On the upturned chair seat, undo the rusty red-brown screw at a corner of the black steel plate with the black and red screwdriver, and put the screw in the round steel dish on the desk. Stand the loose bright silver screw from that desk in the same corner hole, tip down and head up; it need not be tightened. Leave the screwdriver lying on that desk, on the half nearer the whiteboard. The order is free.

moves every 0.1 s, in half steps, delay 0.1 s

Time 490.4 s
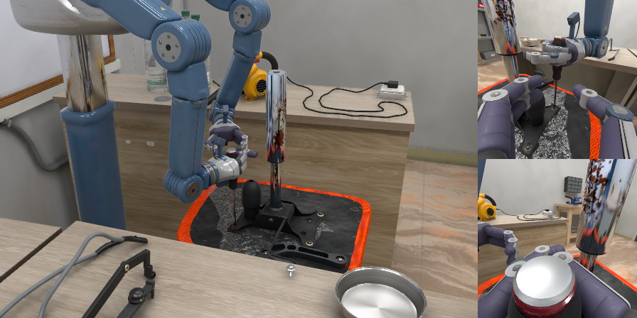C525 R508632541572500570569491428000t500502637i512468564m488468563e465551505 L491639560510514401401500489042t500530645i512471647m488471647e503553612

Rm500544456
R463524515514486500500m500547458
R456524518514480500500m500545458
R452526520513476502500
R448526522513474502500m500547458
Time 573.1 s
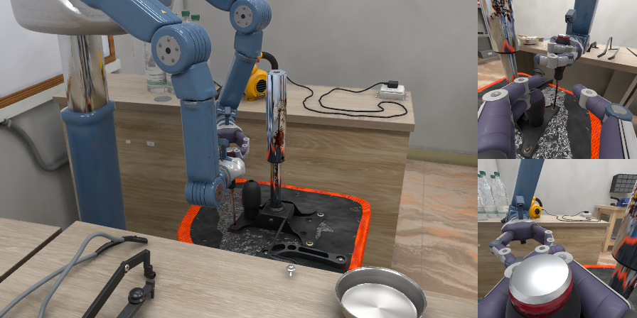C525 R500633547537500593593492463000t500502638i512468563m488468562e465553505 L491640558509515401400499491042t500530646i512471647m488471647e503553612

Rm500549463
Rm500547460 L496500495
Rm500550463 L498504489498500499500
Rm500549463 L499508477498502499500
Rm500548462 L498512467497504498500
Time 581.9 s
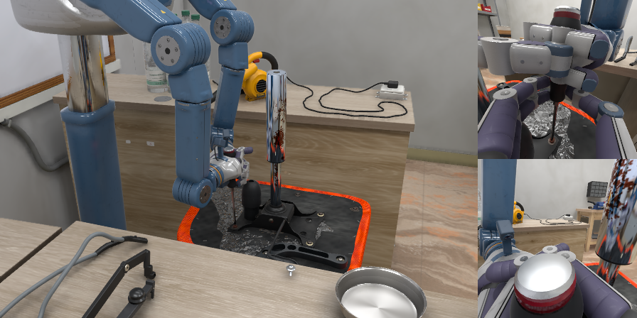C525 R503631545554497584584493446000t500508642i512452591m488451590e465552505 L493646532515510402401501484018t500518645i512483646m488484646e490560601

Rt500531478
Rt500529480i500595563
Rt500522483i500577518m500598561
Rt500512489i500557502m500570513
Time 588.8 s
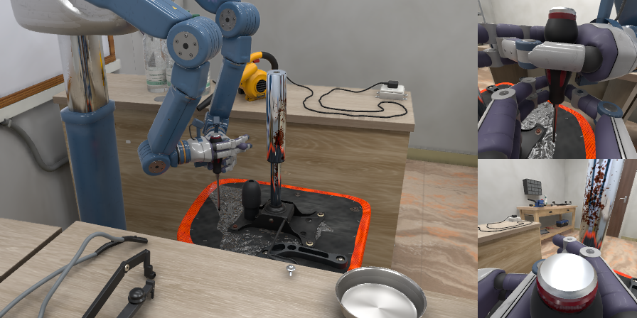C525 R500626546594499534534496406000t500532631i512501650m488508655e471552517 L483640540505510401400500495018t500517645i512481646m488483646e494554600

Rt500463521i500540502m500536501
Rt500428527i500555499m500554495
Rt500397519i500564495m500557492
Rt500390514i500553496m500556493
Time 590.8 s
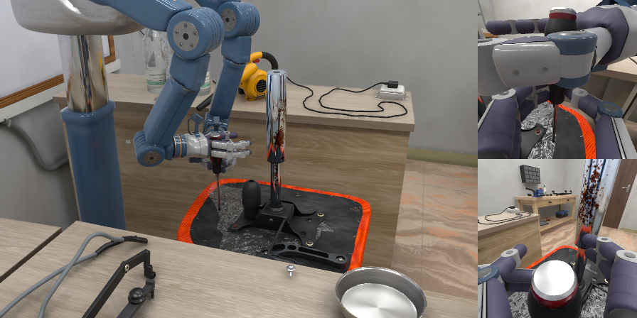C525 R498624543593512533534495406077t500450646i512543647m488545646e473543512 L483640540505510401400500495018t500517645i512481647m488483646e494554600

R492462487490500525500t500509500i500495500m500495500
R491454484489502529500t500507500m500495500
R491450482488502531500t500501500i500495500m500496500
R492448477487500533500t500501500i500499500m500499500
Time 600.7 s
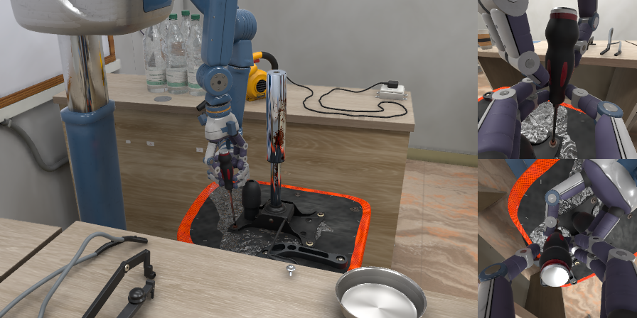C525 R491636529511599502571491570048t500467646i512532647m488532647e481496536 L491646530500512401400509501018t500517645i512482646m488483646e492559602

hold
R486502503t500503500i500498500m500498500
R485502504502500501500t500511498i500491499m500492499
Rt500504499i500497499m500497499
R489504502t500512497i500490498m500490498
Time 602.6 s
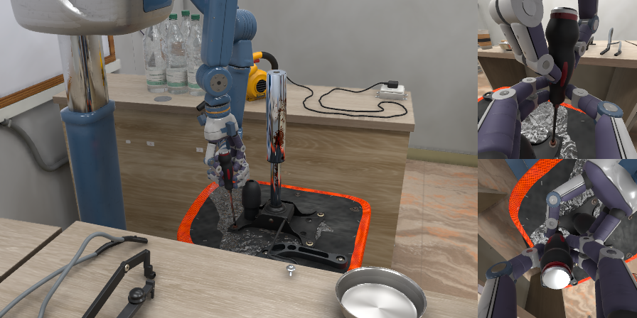C525 R490636529510599503571491570026t500476645i512519646m488519646e481497536 L491646530500512401400509501019t500518645i512482646m488483646e492559602

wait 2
Rm500486495 Lt500489496i500511496m500510497
Lt500501500i500501500m500501500
Lt500502500i500498500m500498500
Lt500503500i500496500m500496500
Lt500507500i500492500m500492500
Lt500508500m500492500
Lt500505500i500496500m500495500
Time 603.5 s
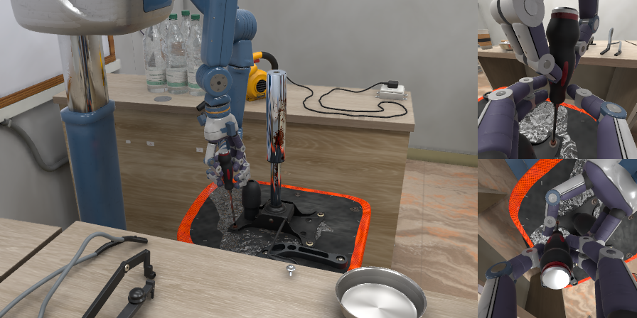C525 R490636529510599503571491570026t500476645i512519646m488519646e481497536 L491646530500512401400509501030t500524645i512476647m488478646e492559602

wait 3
L497496505t500504500i500496500m500495500
L496494512
L495494521t500504500i500496500
L495492528
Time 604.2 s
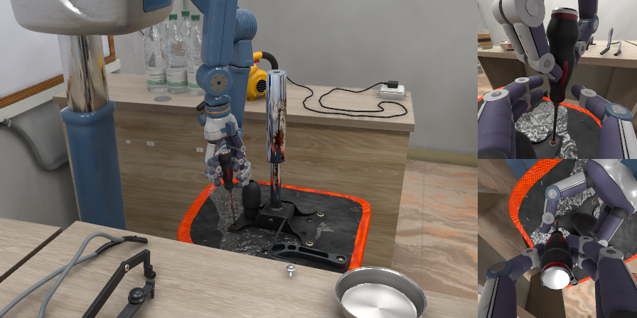C525 R490636529510599503571491570026t500476645i512519646m488519646e481497536 L491646531500512401400509501042t500530645i512471647m488471647e492559603

L497492537
L496492544499498502500t500503500i500497500m500497500
L496490551499496504500
L495490553500494507500
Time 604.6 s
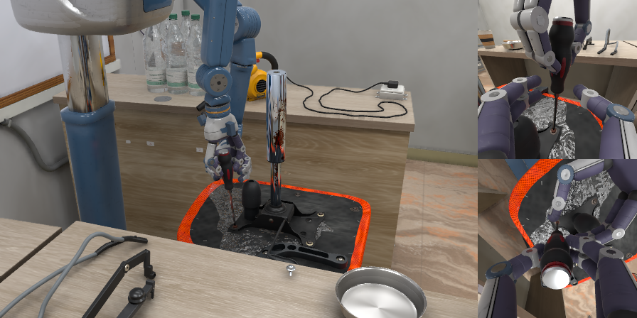C525 R490636529510599503571491570026t500476645i512519646m488519646e481497536 L491645540501512401400508500047t500533645i512468647m488468647e496557606

L496490551500492510500
L498492545500492510500
L498492535500492507500
L496494524501494506500
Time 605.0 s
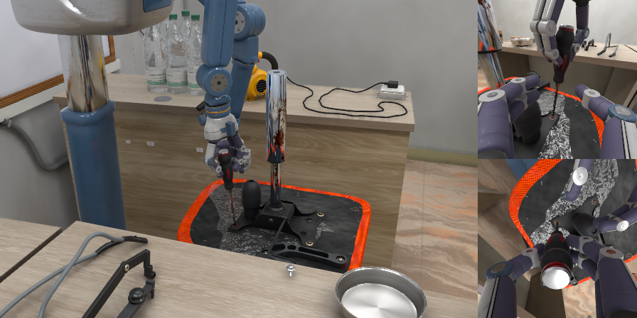C525 R490636529510599503571491570026t500476645i512519646m488519646e481497536 L491644550506513401400502495050t500534645i512467647m488467647e499556609

L495496511
L496498502500500500500
hold
hold
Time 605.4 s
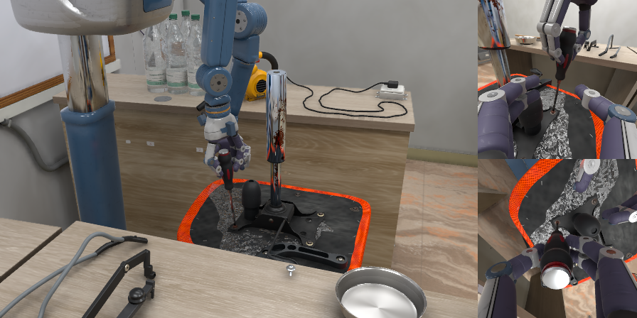C525 R490636529510599503571491570026t500476645i512519646m488519646e481497536 L491644552507513401400500493050t500534645i512467647m488467647e499556609

L496498502
hold
R491504503500496500500
R491506503498478499500
R489508502497452498500
R489508502494424498500t500519493i500483493m500484494
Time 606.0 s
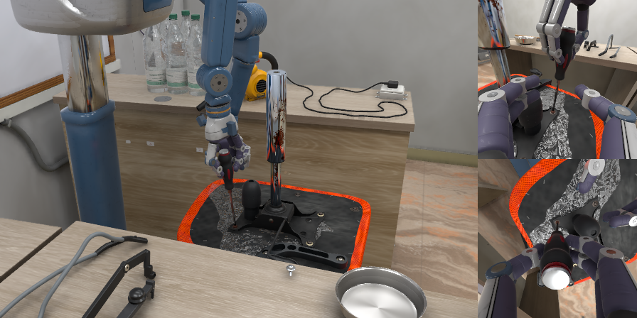C525 R490636529510599503560492580026t500476645i512519646m488519646e481497536 L491644552507513401400500493050t500534645i512467647m488467647e499556610

R491506503491400496500t500522492i500481493m500483494
R492506502491390496500t500524490i500480492m500481493
R491508503490386498500
R491508503488388496500
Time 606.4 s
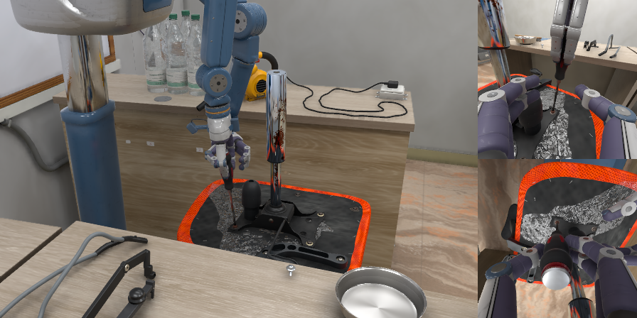C525 R490636529510599503490498600025t500476645i512519646m488518646e481497535 L491644552507513401400500493050t500534645i512467647m488467647e499556610

R491506503489386495500
R491506503491388496500
R492506502490388498500
R492506502490388498500
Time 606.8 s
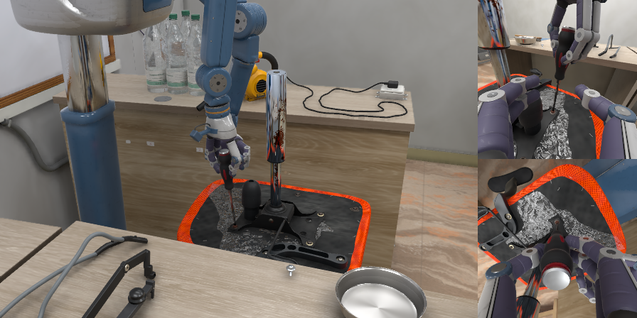C525 R490636529510599503422506562025t500476645i512519646m488518646e481497536 L491644552507513401400500493050t500534645i512467647m488467647e499556610

R491506503490386498500
R491508503489384495500
R491506503491388496500
R489506502491388496500
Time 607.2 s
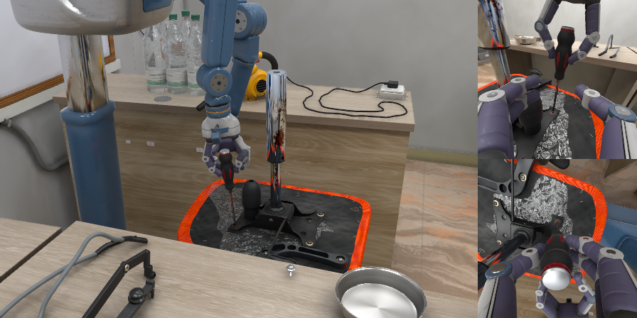C525 R490636529510599503401510487025t500476645i512519646m488518646e481497536 L491644552507513401400500493050t500534645i512467647m488467647e499556610

R492508502490388498500
R491508503490386498500
R491506503489388495500
R489506502491386496500
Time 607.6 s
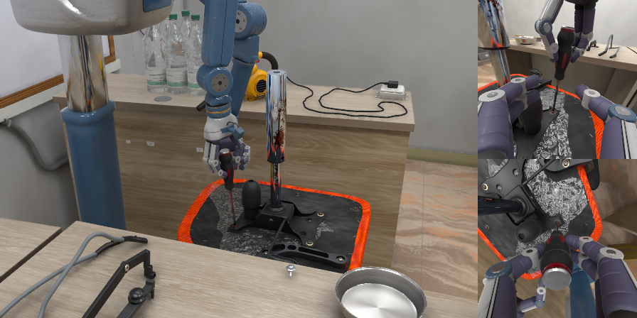C525 R490636529510599502440508420025t500476645i512519646m488518646e481497536 L491644552507513401400500493050t500534645i512467647m488467647e499556610

R489508502491386496500
R492508502491388496500
R491506503491388496500
R491506503490386498500
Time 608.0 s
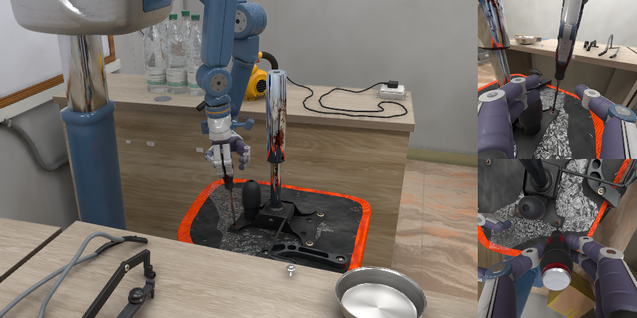C525 R490636529510599503516501401025t500476645i512519646m488518646e481497535 L491644552507513401400500493050t500534645i512467647m488467647e499556610

R491508503490388498500
R491508503491386496500
R489508502491388496500
R489508502491388496500
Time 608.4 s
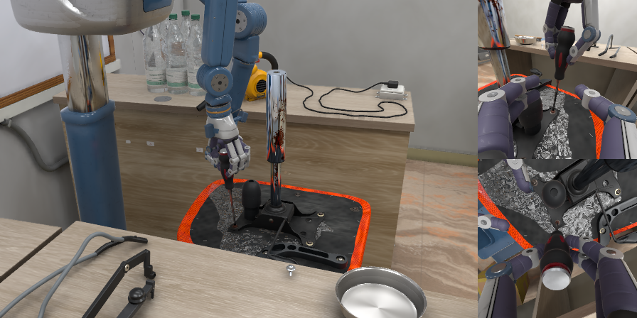C525 R490636529510599503581493442025t500476645i512519646m488518646e481497536 L491644552507513401400500493050t500534645i512467647m488467647e499556610

R489506502491392496500
R489508502492412497500
R491508503494436498500
R489508505498466499500
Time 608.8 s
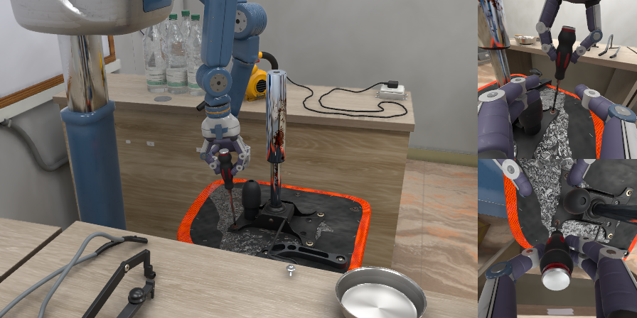C525 R490636529510599502599490501025t500476645i512519646m488518646e481497536 L491644552507513401400500493050t500534645i512467647m488467647e499556610

hold
hold
hold
R489500502502506501500
R489496502502512501500
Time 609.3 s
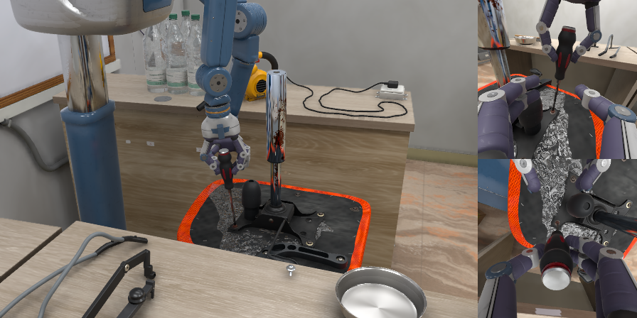C525 R490636529510599503599489506025t500476645i512519646m488518646e481497536 L491644552507513401400500493050t500534645i512467647m488467647e499556610

R489496502502524501500t500521493i500481493m500483494
R488498504504540501500t500516495i500485495m500486496
R488500504509568501500
R489500502510596502500
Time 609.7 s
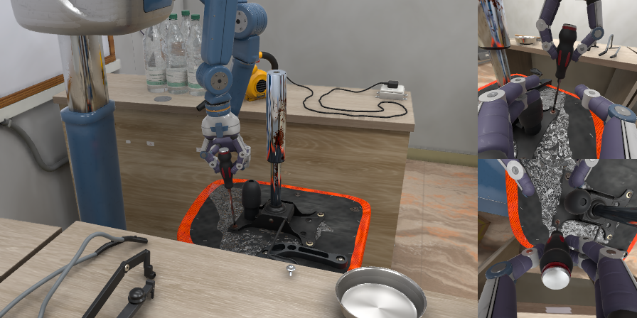C525 R490635529510599502598491484026t500476645i512518646m488518646e481496537 L491644552507513401400500493050t500534645i512467647m488467647e499556610

R490502500512610504500t500518494m500486495
R489502502513612502500t500521492i500483493m500484493
R489502502513614502500t500523491i500481493m500482493
R486502503512614504500t500525490i500480492m500481492
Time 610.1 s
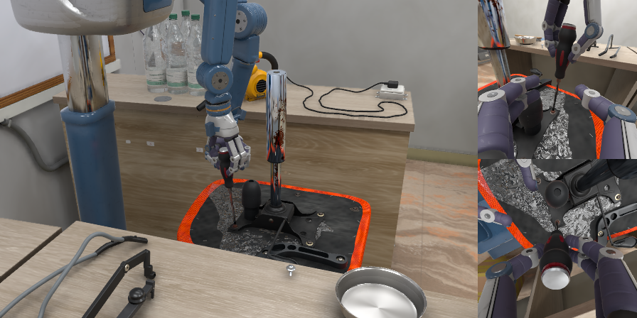C525 R490635529510599503558497419025t500476645i512518646m488518646e481495536 L491644552507513401400500493050t500534645i512467647m488467647e499556610

R489502502512612504500
R489502502510612502500
R489502502510614502500
R488502504512614504500
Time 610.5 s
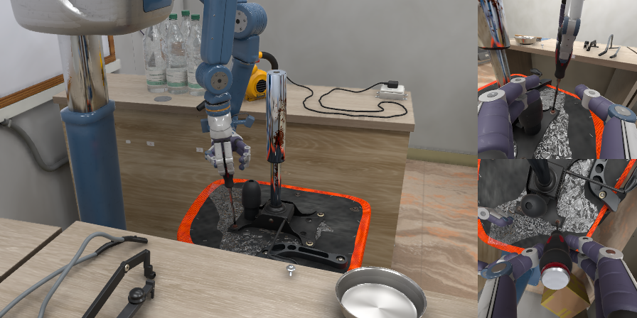C525 R490635529510599503492503400025t500476645i512518646m488518646e481495536 L491644552507513401400500493050t500534645i512467647m488467647e499556610

R491502503513612502500
R489502502513614502500
R489504502512614504500
R489502502512612504500
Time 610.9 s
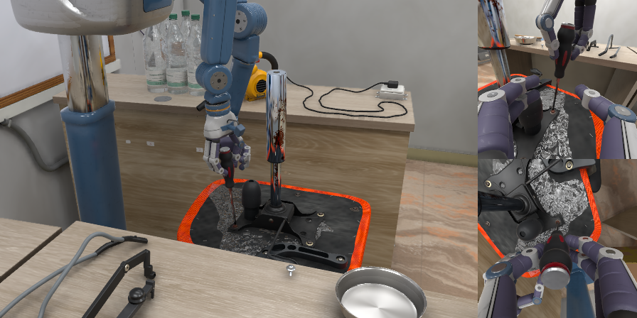C525 R490635529510599503416510446025t500476645i512518646m488518646e481495536 L491644552507513401400500493050t500534645i512467647m488467647e499556610

R489502502512614504500
R488502504512614504500
R488502504512614504500
R489502502512614504500
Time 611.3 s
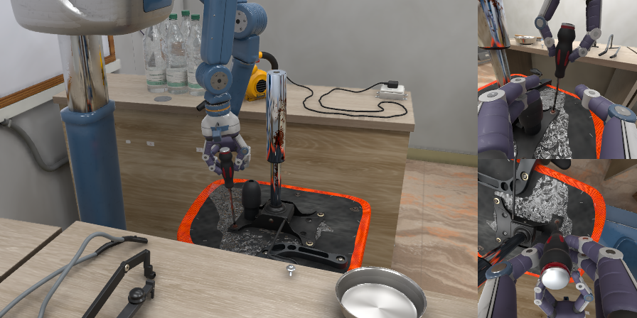C525 R490635529510599503401509514025t500476645i512518646m488518646e481495536 L491644552507513401400500493050t500534645i512467647m488467647e499556610

R489502502512614504500
R489502502512614504500
R488502504513614502500
R488502504512616501500
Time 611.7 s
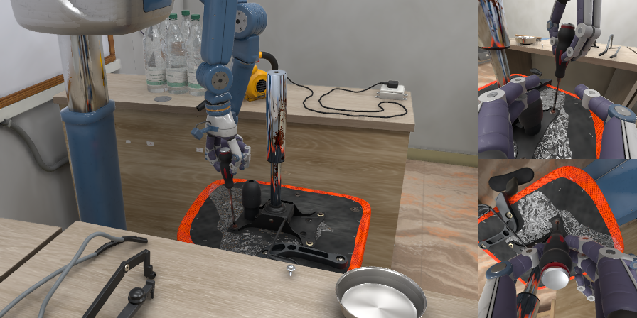C525 R490635529509600503451502587025t500476645i512518646m488518646e481495536 L491644552507513401400500493050t500534645i512467647m488467647e499556610

R486504503512614504500
R489504502512614504500
R490502500512614504500
R489502502512608504500
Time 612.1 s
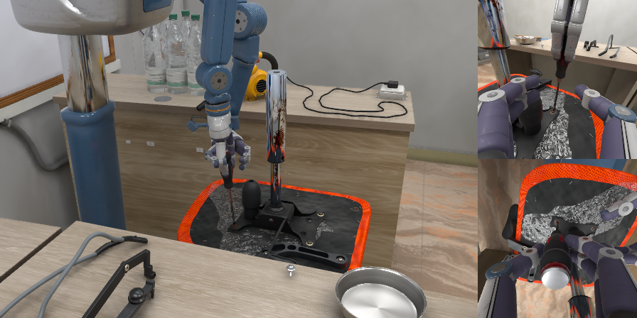C525 R490635529510599502529495596025t500476645i512518646m488518646e481496536 L491644552507513401400500493050t500534645i512467647m488467647e499556610

R489504502510586502500
R488506504507556500500
R488510504504534501500
R488510504503520499500t500522491i500482493m500483493
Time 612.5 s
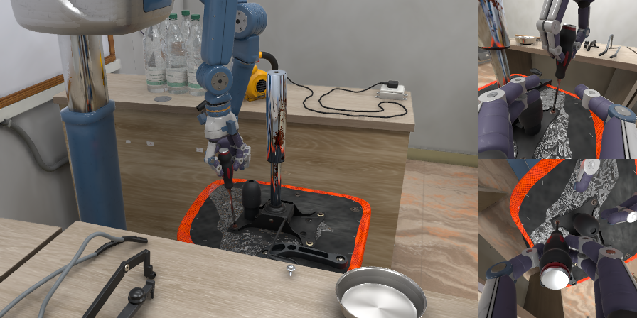C525 R490636529510599503574491566025t500476645i512518646m488518646e481496536 L491644552507513401400500493050t500534645i512467647m488467647e499556610

R491508503t500517494i500486495m500487495
Rt500518494i500485495m500486495
Rt500521492i500483493m500484494
Rt500523491i500481493m500482493
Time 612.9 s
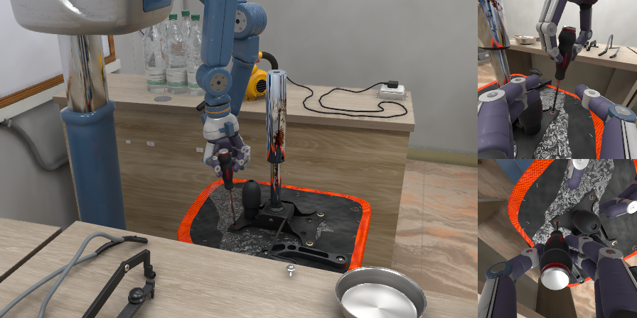C525 R490636529510599503578490561025t500476645i512518646m488518646e481497536 L491644552507513401400500493050t500534645i512467647m488467647e499556610

R489506502500496500500t500524490i500480492
R489506502498476499500
R491506503496452499500
R491506503494420498500
R491506503491396496500
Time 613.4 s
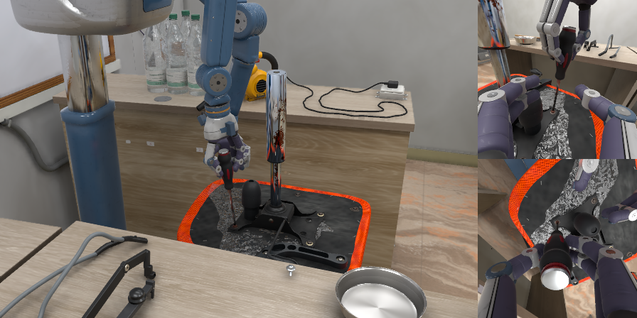C525 R490636529510599502568491573025t500476645i512518646m488518646e481497536 L491644552507513401400500493050t500534645i512467647m488467647e499556610

R489508502491386496500
R489508502490382498500
R491506503488382496500
R491506503488382496500
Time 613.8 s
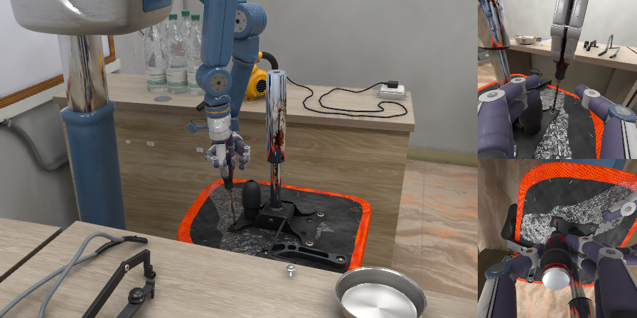C525 R490636529510599503489498599025t500476645i512518646m488518646e481497536 L491644552507513401400500493050t500534645i512467647m488467647e499556610

R491508503488382496500
R492506502490384498500
R489506502490382498500
R490508500489382495500
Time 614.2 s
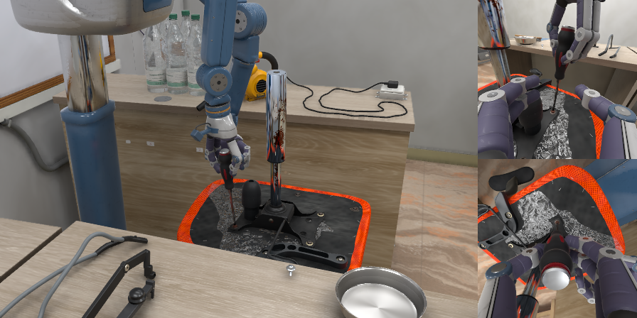C525 R490636529510599503426505567025t500476645i512518646m488518646e481497536 L491644552507513401400500493050t500534645i512467647m488467647e499556610

R489506502489382495500
R489506505490380498500
R491508503490382498500
R492506502489384495500
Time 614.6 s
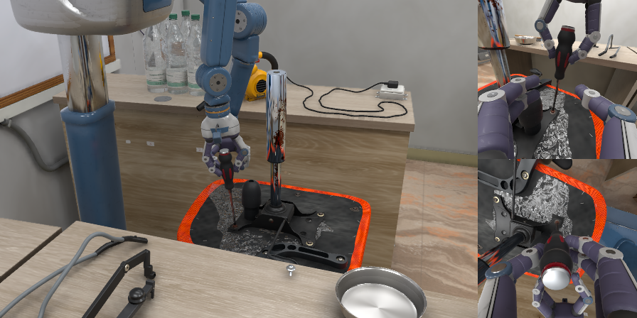C525 R490636529510600503402510481025t500476645i512518646m488518646e481497536 L491644552507513401400500493050t500534645i512467647m488467647e499556610

R491506503489382495500
R491508503488382496500
R491508503490382498500
R491506503490380498500
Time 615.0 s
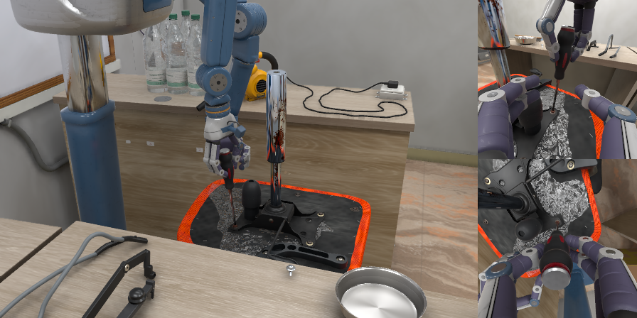C525 R490636529510599502447507415025t500476645i512518646m488518646e481497536 L491644552507513401400500493050t500534645i512467647m488467647e499556610

R491506503490382498500
R489508502489382495500
R489508502489382495500
R489506502490384498500
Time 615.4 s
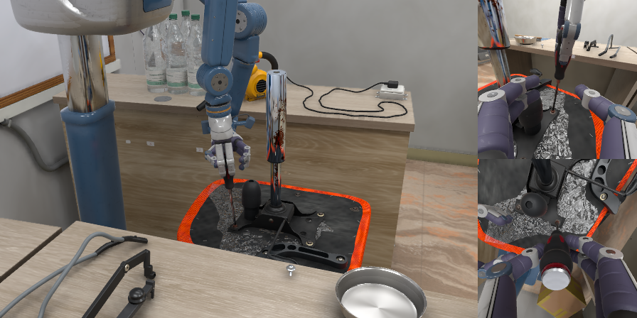C525 R490636529510599502527499404025t500476645i512518646m488518646e481497536 L491644552507513401400500493050t500534645i512467647m488467647e499556610

R491506503490382498500
R491508503490384498500
R489508502491382496500
R489508502491388496500
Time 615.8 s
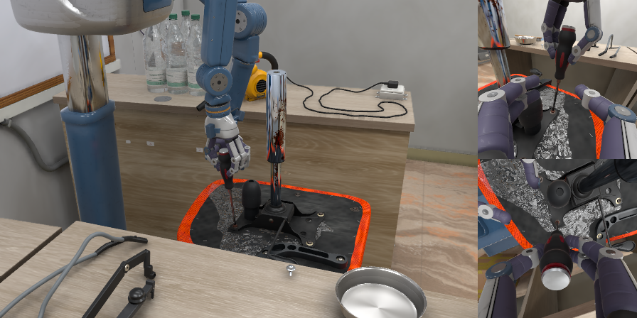C525 R490636529510599502588492454025t500476645i512518646m488518646e481496536 L491644552507513401400500493050t500534645i512467647m488467647e499556610

R489508502492408497500
R489508505494436498500
R491508503497464501500
hold
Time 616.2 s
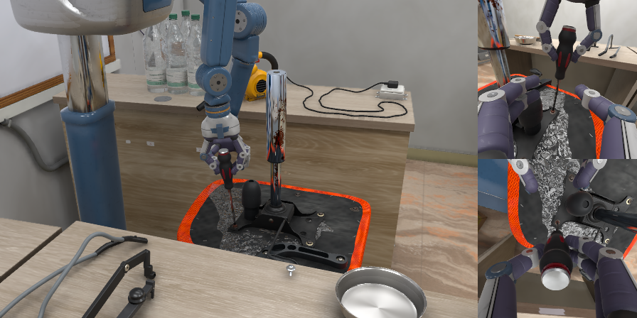C525 R490636529510599502599489509025t500476645i512518646m488518646e481496536 L491644552507513401400500493050t500534645i512467647m488467647e499556610

hold
hold
R489500502501506498500
R488496504503512499500
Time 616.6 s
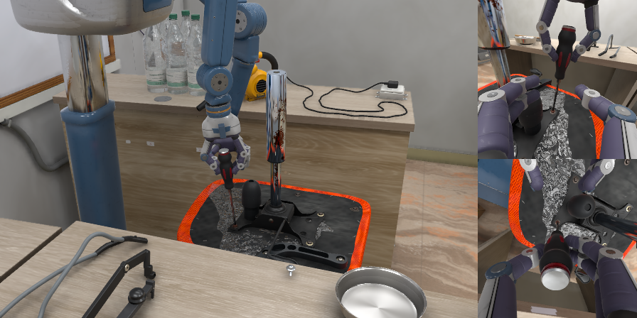C525 R490636529510599503599490512025t500476645i512518646m488518646e481496536 L491644552507513401400500493050t500534645i512467647m488467647e499556610

R488496504504524501500t500521492i500482493m500483493
R486498503504538501500t500516495i500486495m500487495
R486500503508568503500
R489500502510596502500
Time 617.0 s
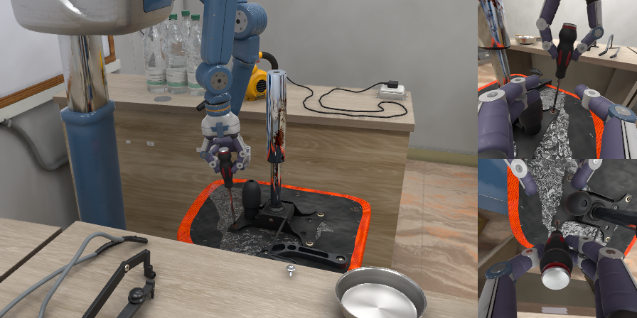C525 R490635529510599503599490489025t500475645i512518646m488518646e481495536 L491644552507513401400500493050t500534645i512467647m488467647e499556610

R492500502510610502500t500519494i500485495m500486495
R489502502512612504500t500521492i500483493m500484494 L497498501
R489502502513612502500t500524491i500481493m500482493
R489502502513616502500t500525490i500480492
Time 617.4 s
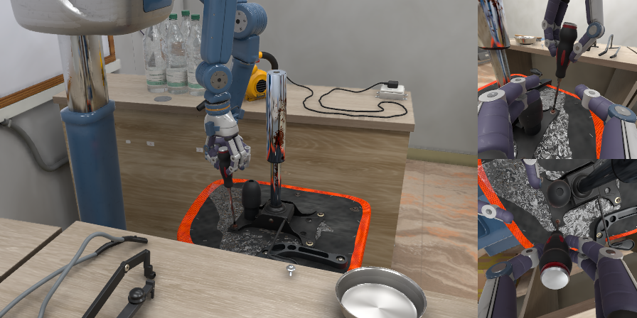C525 R490635529510600502571495429025t500475645i512518646m488518646e481495537 L491644552507513401400500493050t500534645i512467647m488467647e499556610

R488504504512616504500
R489502502512616504500
R489502502512616504500
R489502502512614504500
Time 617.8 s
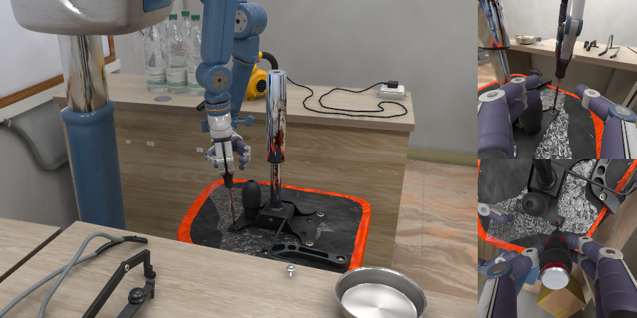C525 R490635529510599503486504401025t500476645i512518646m488518646e481495536 L491644552507513401400500493050t500534645i512467647m488467647e499556610

R489502502512612504500
R488502504512614501500
R488502504512616501500
R488504504512614504500
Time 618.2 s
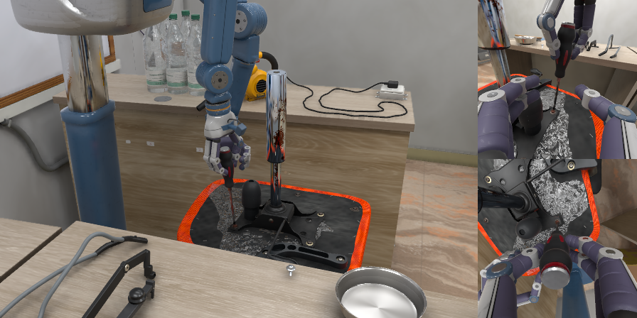C525 R490635529510599502419510443025t500476645i512518646m488518646e481495536 L491644552507513401400500493050t500534645i512467647m488467647e499556610

R491502503512614504500
R490502500512614504500
R489502502513614502500
R489502502513614502500
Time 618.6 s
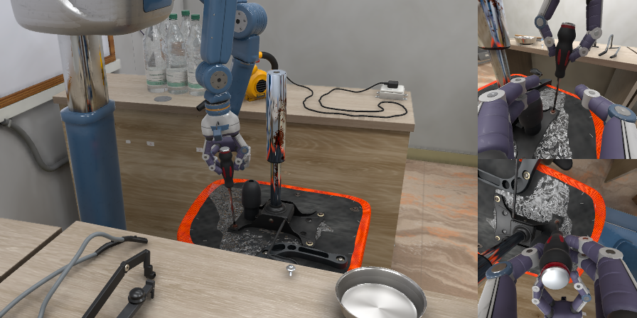C525 R490635529510599502403509521025t500476645i512518646m488518646e481495536 L491644552507513401400500493050t500534645i512467647m488467647e499556610

R488502504512614504500
R489502502512614504500
R491502503512614504500
R489502502513614502500
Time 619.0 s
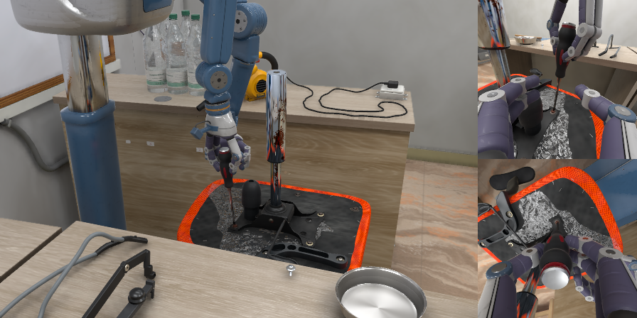C525 R490635529510599502448503585025t500476645i512518646m488518646e481495537 L491644552507513401400500493050t500534645i512467647m488467647e499556610

R489502502513614502500
R489502502512614504500
R489502502512616504500
R489502502512612504500
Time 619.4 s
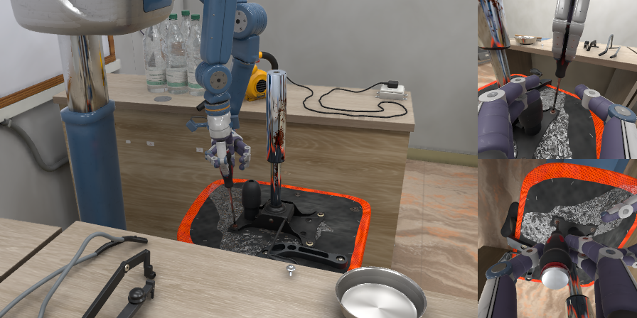C525 R490635529510600502527495596025t500476645i512518646m488518646e481495537 L491644552507513401400500493050t500534645i512467647m488467647e499556610

R488504504510584502500
R489508502507558500500
R489510502504532501500
R488510504503520499500t500519493i500485494m500486495
